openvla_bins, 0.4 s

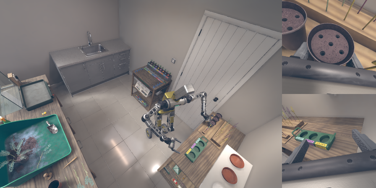R 425 586 1288, 87 49 3, -34 66 -66, 110. L 1064 445 1745, 68 72 12, -52 59 -62, 74. Base. Camera 1475, 11 -68 -73

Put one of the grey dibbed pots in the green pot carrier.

128 128 128 128 128 128 255 132 103 102 128 128 128 162 128 128 128
